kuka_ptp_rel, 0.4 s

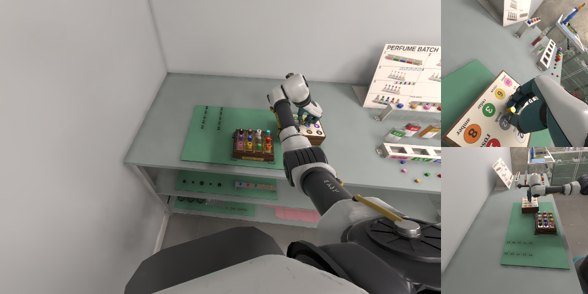R joints 42 21 51 -22 -93 87, 512 -534 93, 0 0 -100, -22 -98 0, 5, tips 15 37 124, 24 58 126, 6 56 125, -10 40 60, -21 40 55. Torso joints 439. Base. Camera 65 -26 673, 57 -16 -80, -28 -96 0

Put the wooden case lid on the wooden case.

PTP_REL {A1 -0.26, A2 1.28, A3 7.39, A4 0.99, A5 -4.67, A6 -5.63}
GRIP(0.0)
SET_thumb({thumb_x 0.8, thumb_y 2.5, thumb_z -1.0})
SET_index({index_x -0.3, index_y -0.3, index_z -1.0})
SET_middle({middle_x 0.1, middle_y -1.1, middle_z -0.1})
SET_ring({ring_x 0.0, ring_y 0.9, ring_z -1.4})
SET_little({little_x -0.5, little_y 1.3, little_z -2.5})
